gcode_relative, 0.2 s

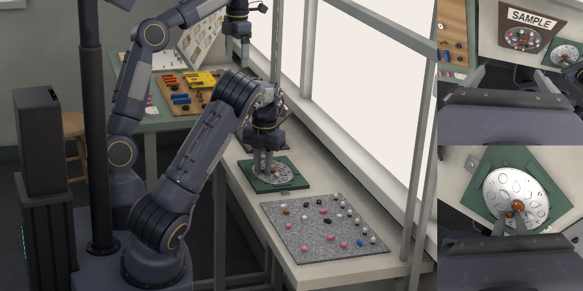R 451 58 23, 0 0 -100, 60 -80 0, 22. L 491 351 259, 0 0 -100, 0 -100 0, 110. Base. Camera -297 -1476 857, 34 85 -41, 93 -37 1

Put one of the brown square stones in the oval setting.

T1 G91 G1 X0.0 Y0.0 Z0.0 A0.0 B0.0 C0.0 S26.8
